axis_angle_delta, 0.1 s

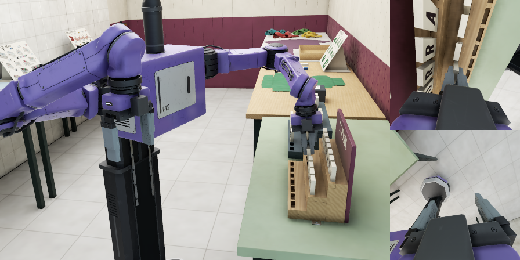R 328 -408 330, 0 0 -100, 0 -100 0, 94. L 492 221 126, 14 -2 -99, -91 -39 -12, 11. Base. Camera 908 -958 648, -56 75 -34, 81 58 -4

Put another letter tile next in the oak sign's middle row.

left position: -0.4 0.2 -0.3; gripper: 0.0
base: 0.0 0.0 0.0
